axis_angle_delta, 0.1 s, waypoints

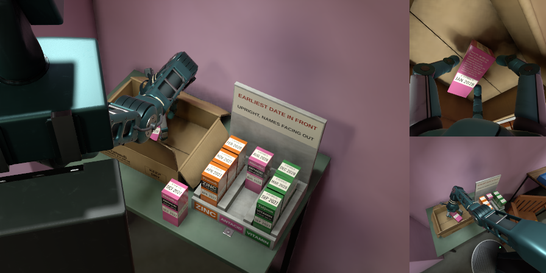R 524 -234 835, 0 0 -100, -42 -91 0, 80, tips 0 -48 153, 42 24 152, -42 24 152. Camera -524 -100 2002, 63 -17 -76, -22 -98 3

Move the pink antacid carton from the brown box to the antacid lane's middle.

position: 0.0 0.0 0.0; rotation: 0.39 -0.58 0.72 0.7; gripper: 5.9; thumb: 0.0 1.2 0.0; index: -1.0 -0.6 0.0; middle: 1.0 -0.6 0.0
